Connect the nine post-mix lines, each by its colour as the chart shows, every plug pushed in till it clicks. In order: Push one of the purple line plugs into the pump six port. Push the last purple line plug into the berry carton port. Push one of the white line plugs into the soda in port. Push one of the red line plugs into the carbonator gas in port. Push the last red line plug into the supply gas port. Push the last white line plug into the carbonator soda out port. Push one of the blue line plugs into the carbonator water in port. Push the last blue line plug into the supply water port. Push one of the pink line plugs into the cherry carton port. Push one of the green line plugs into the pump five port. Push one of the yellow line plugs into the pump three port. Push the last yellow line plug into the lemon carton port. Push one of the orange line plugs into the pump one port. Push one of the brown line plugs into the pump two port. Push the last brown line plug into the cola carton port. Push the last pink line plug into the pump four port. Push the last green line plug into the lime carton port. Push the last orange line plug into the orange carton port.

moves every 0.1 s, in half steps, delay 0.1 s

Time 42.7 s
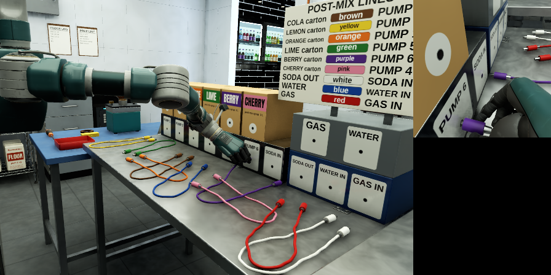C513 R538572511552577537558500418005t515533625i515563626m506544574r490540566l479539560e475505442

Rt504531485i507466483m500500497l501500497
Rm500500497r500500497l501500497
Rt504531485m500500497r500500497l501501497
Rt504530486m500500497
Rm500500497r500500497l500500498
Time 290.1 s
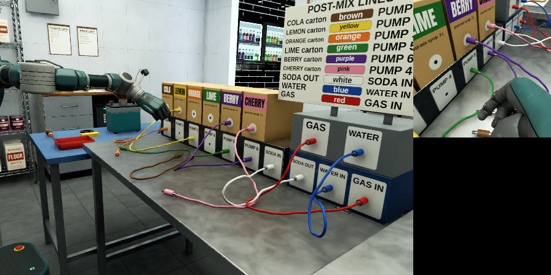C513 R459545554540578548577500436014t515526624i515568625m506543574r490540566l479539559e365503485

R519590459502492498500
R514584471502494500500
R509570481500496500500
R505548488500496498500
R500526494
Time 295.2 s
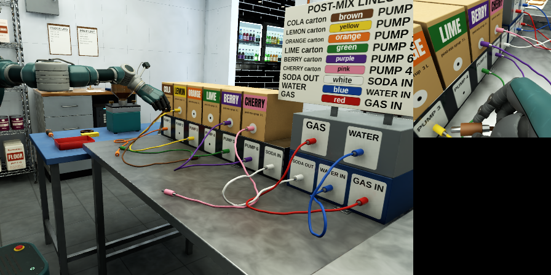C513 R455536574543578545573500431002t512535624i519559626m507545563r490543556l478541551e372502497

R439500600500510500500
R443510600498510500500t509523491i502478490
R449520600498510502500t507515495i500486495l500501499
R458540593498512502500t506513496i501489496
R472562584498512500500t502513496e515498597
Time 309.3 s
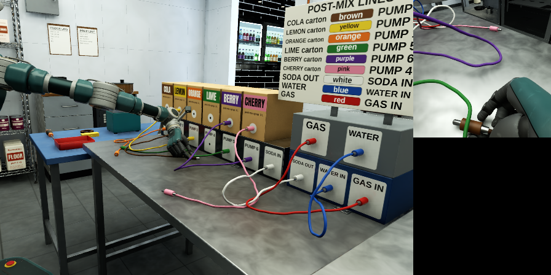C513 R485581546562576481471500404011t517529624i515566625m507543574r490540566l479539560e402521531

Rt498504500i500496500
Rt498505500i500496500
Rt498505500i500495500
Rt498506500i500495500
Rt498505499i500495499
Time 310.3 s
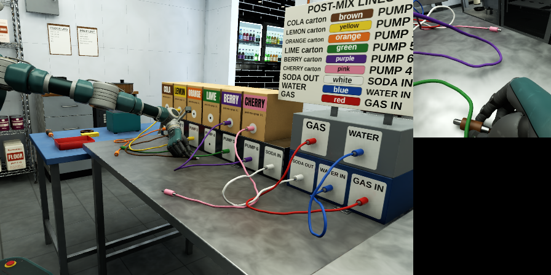C513 R485582546562576481470500404002t518535625i516561626m507543571r490540564l479539557e402521532

Rm500500497
Rm500500497r500500497l500500498
hold
R494506502m500500497r500500497l500500498
R485494509
R471482518m500500497r500501498l500501498
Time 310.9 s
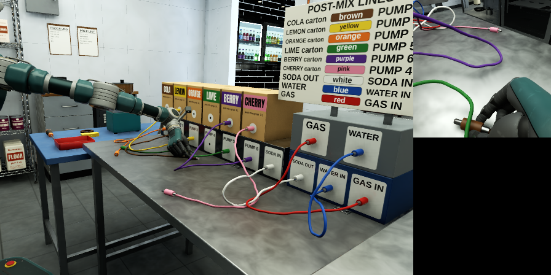C513 R485581546562576481470500404002t517535625i515560625m507544566r491540559l479540553e402521532

R456480527
R446484532t500520492i503480493m500501498r499501499
R461480523t500517494i503483495r499501499l500501499
R483468509t500515495i503485495m499501499
R496460500t500513496i503486496r500501499
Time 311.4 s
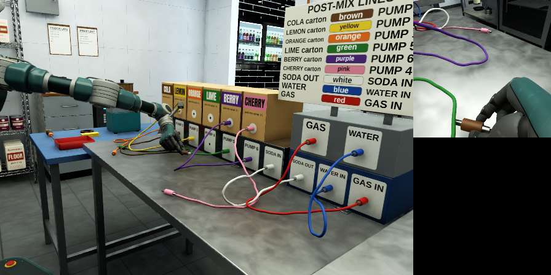C513 R476577552562577481471500404003t516535625i515561626m507545563r490541557l478541551e403518527

R498456498r500502499
R496454500500498500500
R494452502500496500500i501486495
R490452505500494500500
R489450509500492500500
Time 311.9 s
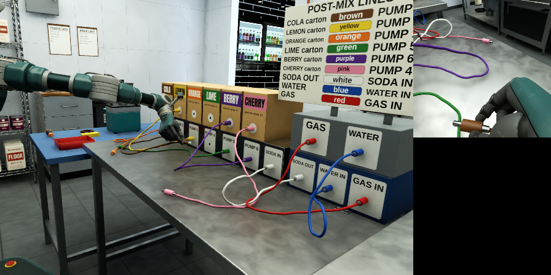C513 R476567553562577482472500404003t516535625i517562626m506545563r490543556l478542551e404513524

R489448511500490500500
R489446513500488500500
R487444515500486500500
R485444515500486500500e503474490
R481444521500484500500
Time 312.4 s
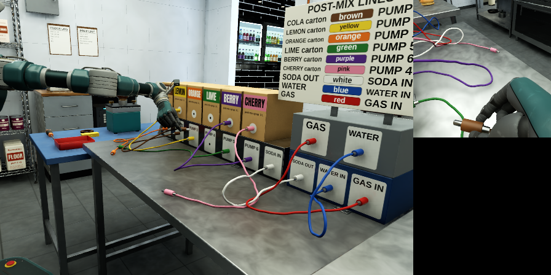C513 R473552556563577489483500401003t516535625i515561626m506545563r490543556l478542551e405508519

R478446526500484502500
R472452534500482502500
R469458542500480500500
R465466551500480500500t502514496
R462474557498480502500
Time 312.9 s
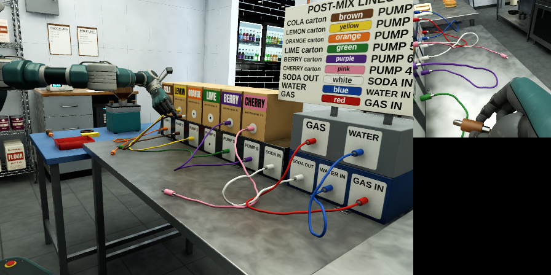C513 R467540566563578500499500400003t516535625i515561626m506545563r490543556l478542551e405502517

R460480561500480502500
R460486563500480500500
R456492563500480500500
R456496565500480502500e493454539
R455498569500480502500e491446543
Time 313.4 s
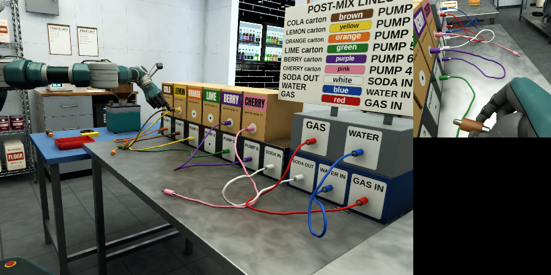C513 R457537583561578511517500402003t517535625i515561626m506545563r490543556l478542551e405501523

R455494569500482500500t501516494i502485495
R451500574500480502500t501515495i502487496
R451500576500478502500e489490549
R451500578500478502500t501514495e485480551
R451500580500478502500
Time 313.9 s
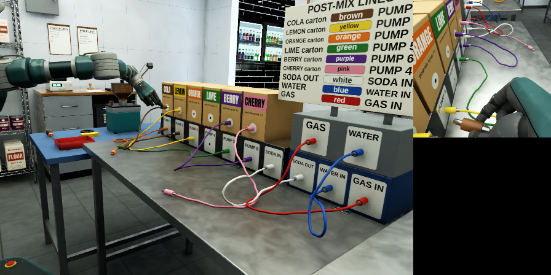C513 R445537603557579521535500406003t517535625i515561626m506545563r490543556l478542551e402493535

R456502585500478502500
R464506589500478502500
R478512590500478500500
R490516585500480500500
R499516570500486500500t501515495i502485495
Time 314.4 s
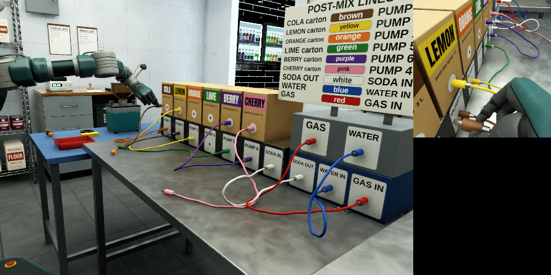C513 R437539626551580532553500415003t516535625i515561626m506545563r490543556l478542551e397491551

R505512550500492500500t502518494i503482494
R504508524500496500500t502520493i503480493
R500502506502498500500t502518494i503482494
R498498498t501514496i502486496
hold
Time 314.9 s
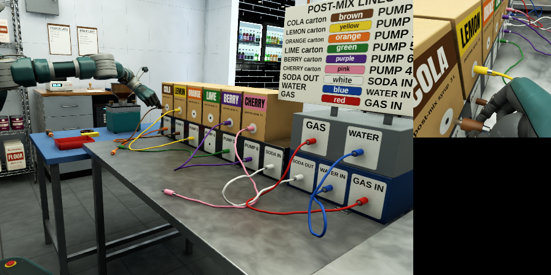C513 R438541636549580535557500418003t516535625i515562626m506545563r490543556l478542551e393493559

hold
hold
hold
hold
hold
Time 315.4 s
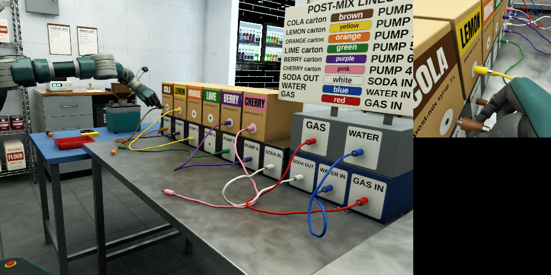C513 R438541636549580535557500418003t516535625i515562626m506545563r490543556l478542551e393493559

hold
hold
hold
hold
hold
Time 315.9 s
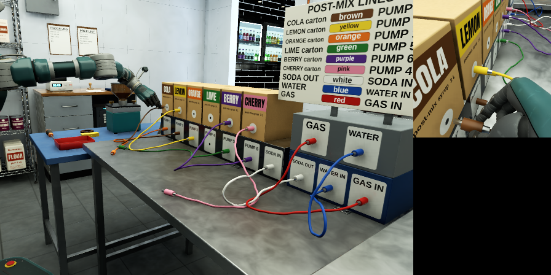C513 R438541636549580535557500418003t516536625i515562626m506545563r490543556l478542551e393493559

hold
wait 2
R498500502496502502500
R500500506494502506500
R501500508494502506500
R502500504496504504500
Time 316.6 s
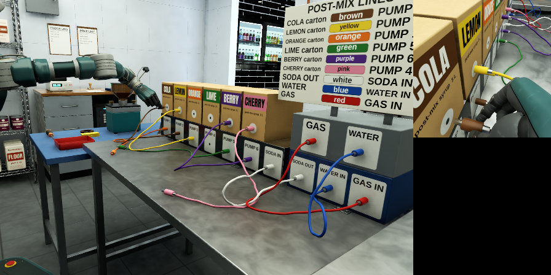C513 R439542636548582533557500418003t516536625i515562626m506545563r490543556l478542551e392494561

R502500504
R504498504
R504498504
R504498504
R504498504
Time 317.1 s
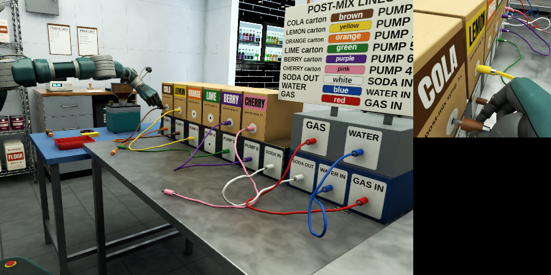C513 R440542637547583530555500417003t516536625i515562626m506545563r490543556l478542551e390494564

R502498504
R500498502
Rt504516495i503483494
Rt504518493i504480492
Rt504521492i504478491
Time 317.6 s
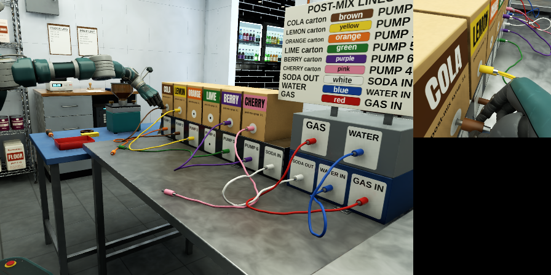C513 R441542638547583530555500417003t516536625i515562626m506545563r490543556l478542551e389495565

Rt504523490i504476490
R500498500t504526489i504474489
Rt504530486i505470486
R502498500t506541477i509459477
R506498504t506542476i509458475
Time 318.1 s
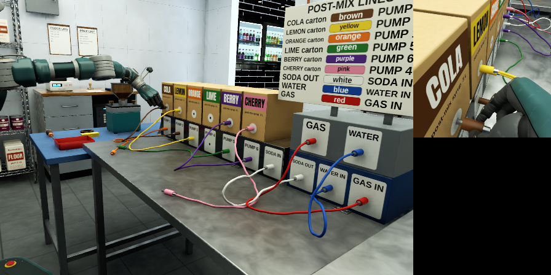C513 R441542638547583530555500417002t516536625i515561626m506545563r490543556l478542551e389495565

R507498508500502500500i509458474
R505498510500504500500t508541476
R503498510502506500500
R505498510502508500500
R509500511500508500500
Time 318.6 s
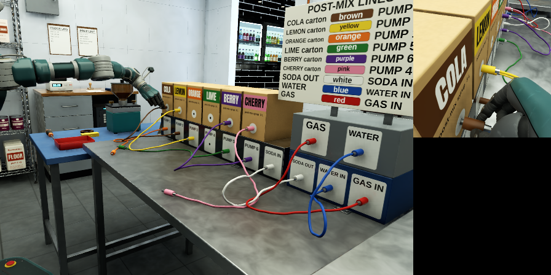C513 R442542640547583529553500415001t515538624i515563626m506545563r490543556l478542551e387495568

R509500513500506498500
Rt509537478i511454473
hold
Rt509535480i511452472
hold
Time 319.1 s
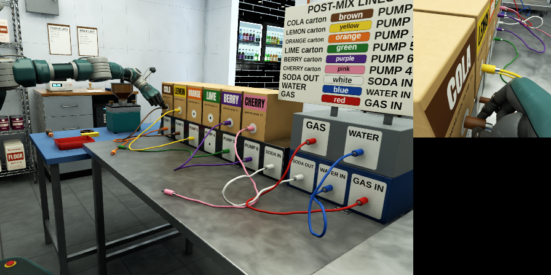C513 R443542641548583527549500413000t515541623i515565626m506545563r490543556l478542551e383497572

hold
R500498502t507529485i508459480
R496498498t503512496i503483496
Rt500499500i500501500
R494496498
R479482487t500499499i500502499
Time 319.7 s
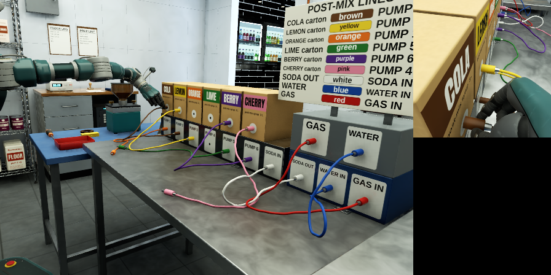C513 R443542641548583527549500413002t515539623i515567627m506545563r490543556l478542551e384496571

R464468474500496500500t500498500i500501500
R453464465502484500500t500494500i500503499m500500501r500499501l500500501
R453474463502472500500t500490501m500499505r500498504l500498504
R458486467500466500500t500490501i500500499m500500506l501497504
R462496473500462500500i500497500m500500506r500499506l500499504
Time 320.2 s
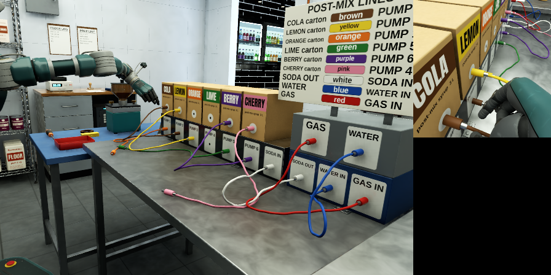C513 R434536635545583535561500421010t515532623i515571625m506544565r490542558l478541553e392491559

R464500476500462500500m500500503l500500502
R466500474502462500500m500500502l500500502
R464498474502462500500m500500502r500500502
R464498474502462500500m500500502r500500502l500500502
R462498475502462500500m500500502r500500502
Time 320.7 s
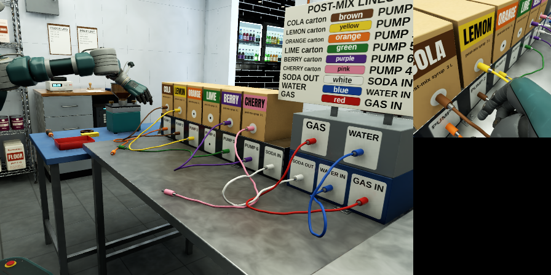C513 R424536629531582548584500446014t515527624i515568626m506544570r490541563l478539556e400489541

R462500473502462500500m500500502r500500502l501500502
R460500473502462500500m500500502
R458498473502462500500m500500502r500499501
R456498471502462500500m500500502l500500501
R456498469502462500500
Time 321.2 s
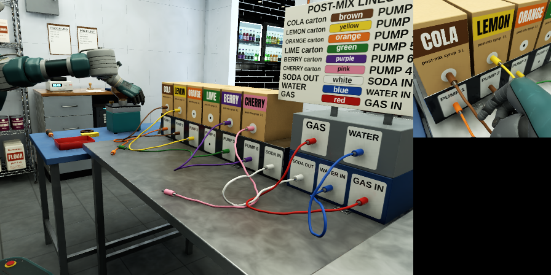C513 R415536623515581557597500474013t515527624i515568626m506544573r490541566l479539559e404490524

R458498471502464500500
R460498475502468500500
R467500480502476500500
R475500486500482500500
R485498493500490500500
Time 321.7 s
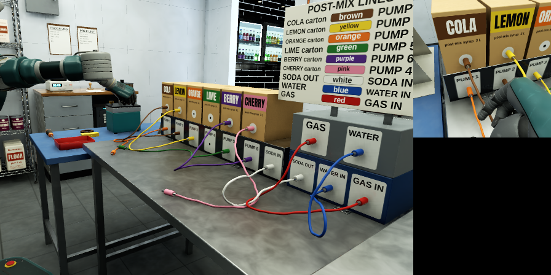C513 R404536616497580560600500505013t515527624i515568626m506544574r490540566l478539559e405493508

Re499496490
hold
hold
hold
B499498499
B498494498
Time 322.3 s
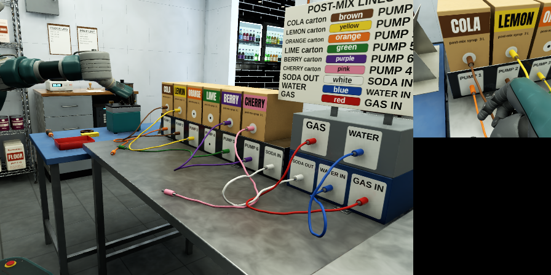C513 R403536616495580560600500508013t515527624i515568626m506544574r490540566l478539559e404493507

B497489497
B495485496
R498500498 B494480495
B492476494
B491472493
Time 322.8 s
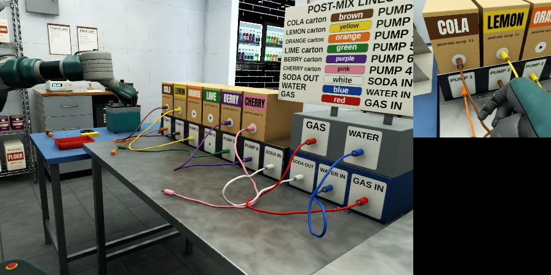C513 R408536610496580560600500507013t515527624i515568626m506544574r490540566l478539559e408493500

B490468492
B489464491
B488461490
B486458489
B485455489
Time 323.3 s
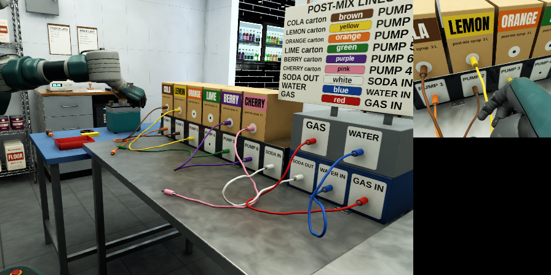C513 R423536592498580560600500504013t515527624i515568626m506544574r490540566l478539559e420493483

B485453488
B484451488
B483449487
B483447487
B483446486
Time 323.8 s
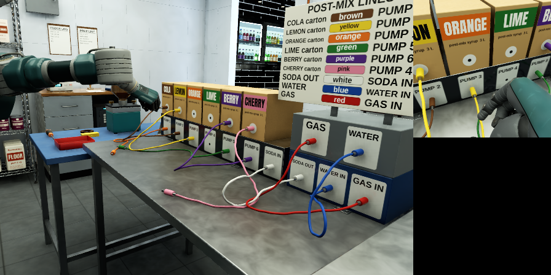C513 R443536567501580560600500499013t515527624i515568626m506544574r490540566l478539559e436493457

B482445486
B481444486
B481444486
B482445486
B482446486
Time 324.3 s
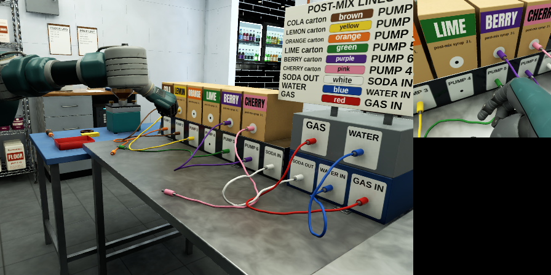C513 R466536535504580560600500494013t515527624i515568626m506544574r490540566l478539559e452493427

B483446486
B483447486
B484449487
B484452488
B485454489
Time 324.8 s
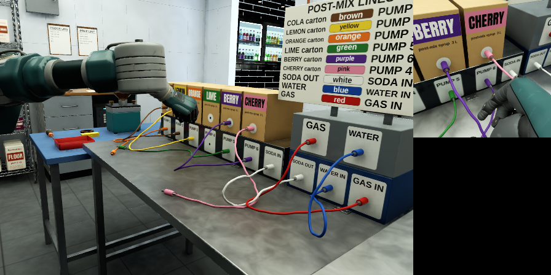C513 R486536504507580560599500489013t515527624i515568626m506544574r490540566l478539559e467493396

B486457489
B487460490
B488463490
B489466491
B491470492
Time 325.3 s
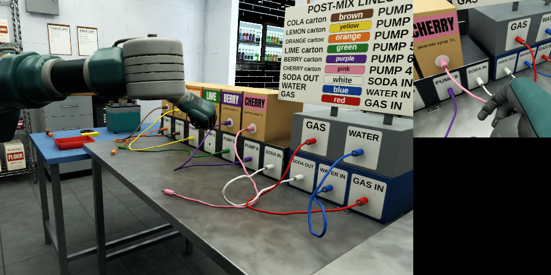C513 R500536478509580560599500485013t515527624i515568626m506544574r490540566l478539559e478493372

B492475494
B493479495
B494483496
B496487497
B498491498
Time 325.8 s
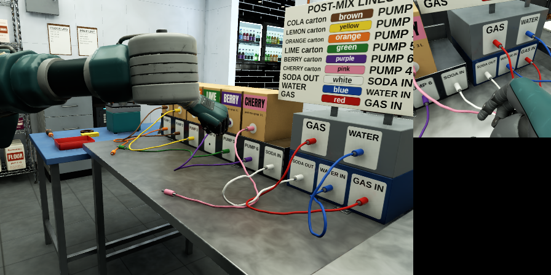C513 R508536463510580559599500483013t515527624i515568626m506544574r490540566l478539559e483493357

hold
hold
hold
hold
hold
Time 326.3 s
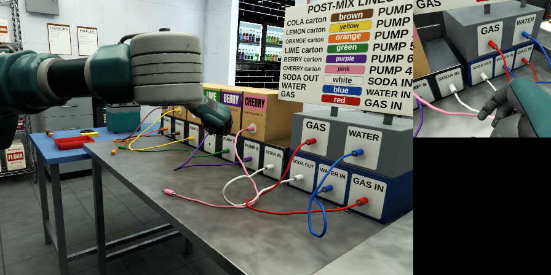C513 R510536461511580559599500483013t515527624i515568626m506544574r490540566l478539559e484493355

R487506493500490500500
R477514490502480500500
R467522484502470500500
R461526483502464500500
R459528483502462500500
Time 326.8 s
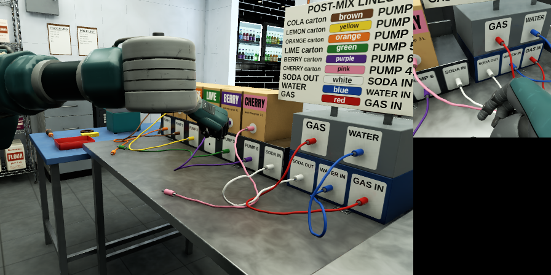C513 R506539459503580560600500495013t515527624i515568626m506544574r490540566l478539559e482495349

R459528483502460502500
R459528483502460502500
R457530481502460502500
R457530481502460502500
R459530483502460502500
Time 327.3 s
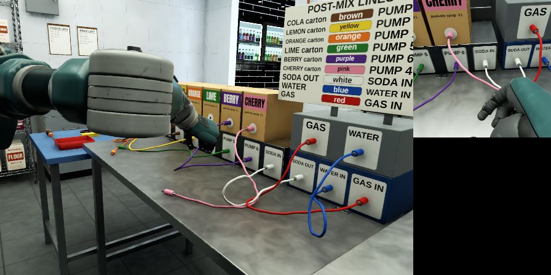C513 R495547454481579559595500530013t515527624i515568626m506544574r490540566l478539559e475501336

R459532483502460502500
R459532483502460502500
R461536485502460502500
R465544488502460502500
R472554494502462500500
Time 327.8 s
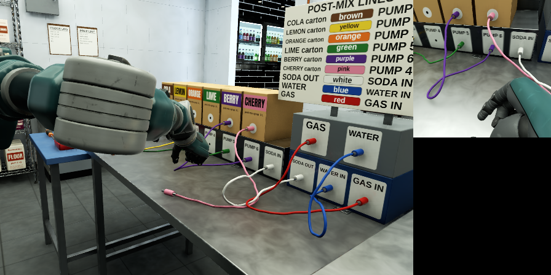C513 R484555450460577549578501562013t515527624i515568626m506544574r490540566l478539559e471503331

R480558497502466500500
R488554501502474500500
R492544503502480500500
R494524502
R496508502500496500500
